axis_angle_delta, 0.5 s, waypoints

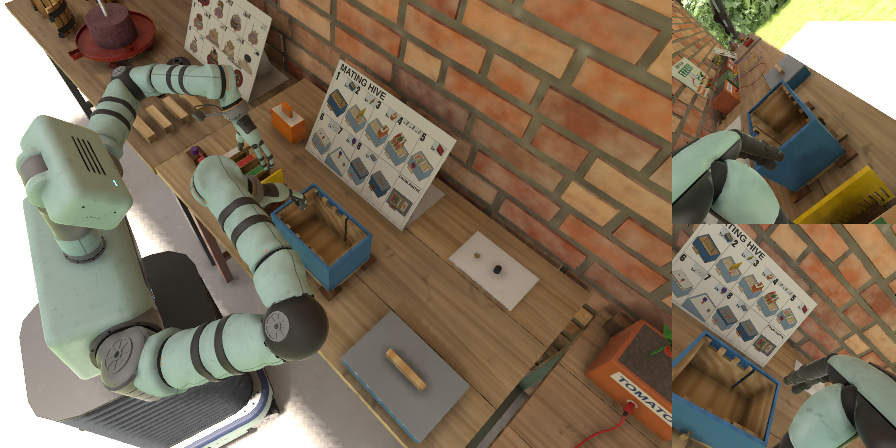R 403 -41 307, 0 0 -100, 100 0 0, 81, tips 13 -10 103, 18 89 104, 3 90 105. L 433 214 204, -4 0 -100, -38 92 1, 81, tips 13 10 103, 18 -89 104, 3 -90 105. Base. Camera 277 -548 1071, 24 47 -85, 89 -46 0

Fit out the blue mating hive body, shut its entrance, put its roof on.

right position: 0.0 0.0 0.0; rotation: 0.79 -0.32 0.52 0.1
left position: 0.4 -1.9 -1.3; rotation: -0.02 -0.28 -0.96 7.3
